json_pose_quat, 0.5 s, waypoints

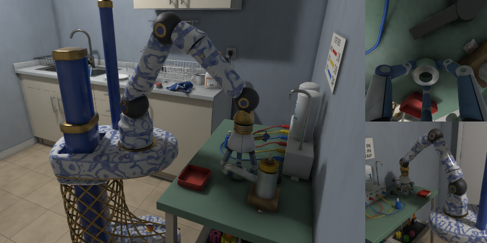R 441 -220 24, 0 0 -100, -20 -98 0, 47, tips 0 -31 145, 26 16 145, -28 18 146. Base. Camera 259 -934 501, -1 92 -39, 100 1 1
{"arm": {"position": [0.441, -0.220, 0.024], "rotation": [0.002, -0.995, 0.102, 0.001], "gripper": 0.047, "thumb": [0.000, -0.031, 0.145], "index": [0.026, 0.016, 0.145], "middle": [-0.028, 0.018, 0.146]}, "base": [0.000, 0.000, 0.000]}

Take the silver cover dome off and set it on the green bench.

{"arm": {"position": [0.441, -0.221, 0.015], "rotation": [0.001, -0.994, 0.111, 0.001], "gripper": 0.054, "thumb": [0.000, -0.035, 0.146], "index": [0.029, 0.017, 0.146], "middle": [-0.030, 0.019, 0.146]}}
